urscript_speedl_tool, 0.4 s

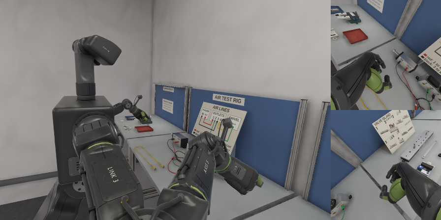R 260 310 502, 31 65 70, 80 22 -56, 12, tips 17 28 106, 17 66 108, 6 44 74, -10 40 66, -21 39 59. L -105 330 1250, 73 66 -19, -7 -21 -98, 12, tips 17 -28 106, 18 -66 107, 6 -44 74, -10 -40 66, -22 -40 59. Base. Camera 535, 1 18 98, 100 -4 0

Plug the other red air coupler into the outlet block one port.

speedl(in_tool([0.013, -0.018, 0.008, -0.01, -0.01, -0.01]), a=5) # right
rq_move(222) # right
set_thumb([0.000, 0.000, 0.000]) # right
set_index([0.000, 0.000, 0.000]) # right
set_middle([0.000, 0.000, 0.000]) # right
set_ring([0.000, 0.000, 0.000]) # right
set_little([0.000, 0.000, 0.000]) # right
speedl(in_tool([-0.008, -0.015, -0.007, -0.01, 0.01, -0.01]), a=5) # left
rq_move(223) # left
set_thumb([0.000, 0.000, 0.000]) # left
set_index([0.000, 0.000, 0.000]) # left
set_middle([0.000, 0.000, 0.000]) # left
set_ring([0.000, 0.000, 0.000]) # left
set_little([0.000, 0.000, 0.000]) # left
set_base([-0.004, 0.250, 0.005])
